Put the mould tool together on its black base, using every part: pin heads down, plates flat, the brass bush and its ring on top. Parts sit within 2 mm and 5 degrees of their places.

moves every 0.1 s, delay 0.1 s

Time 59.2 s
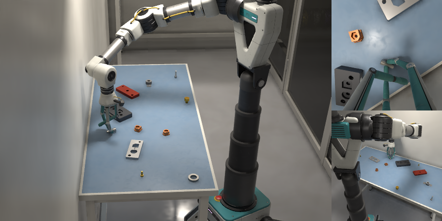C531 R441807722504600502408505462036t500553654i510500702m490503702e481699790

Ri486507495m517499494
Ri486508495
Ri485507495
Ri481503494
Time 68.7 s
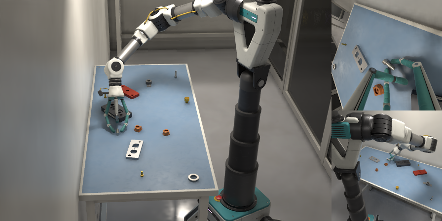C531 R448806719507581441492559580049t500553654i516510699m483510700e498710823

Ri501500500
Ri502500500m500501500
Ri503501500m500502500
Ri503502501m499503500
Ri492497502m510497501
Ri492498502m508498502
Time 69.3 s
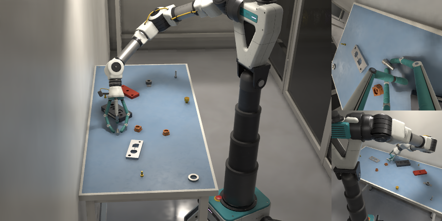C531 R448806720507581442492559580047t500553654i516508700m485509699e498710823

Ri491499502m508498502
Ri489498499m509497500
R502499499i487498497m509496498
Ri487499495m509496496
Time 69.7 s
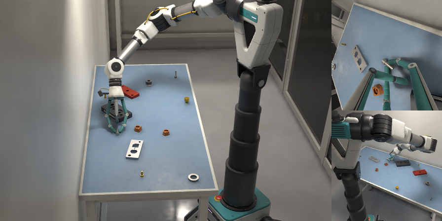C531 R448806720507581442492559580038t500553654i510505702m490505702e498710823

hold
hold
hold
hold
